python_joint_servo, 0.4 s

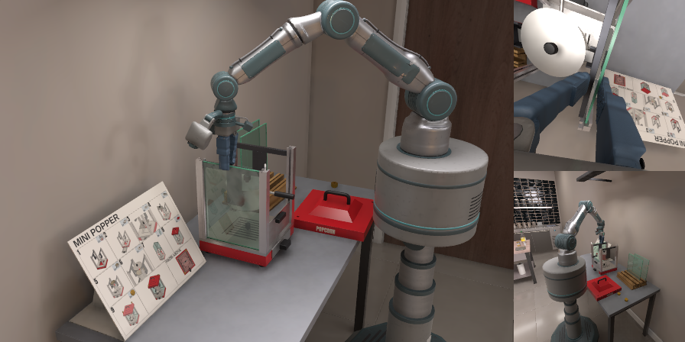R joints -50 47 78 1 54 35, 453 508 335, 0 2 -100, -25 97 1, 17. Torso joints 310. Base. Camera -589 1619 959, 59 -71 -39, -77 -64 0
arm.servo_j([-0.874, 0.813, 1.362, 0.010, 0.950, 0.612])
arm.gripper.move(0.017)
torso.move(0.310)
base.move(0.000, 0.000, 0.000)

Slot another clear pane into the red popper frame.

arm.servo_j([-0.866, 0.772, 1.345, 0.021, 1.012, 0.583])
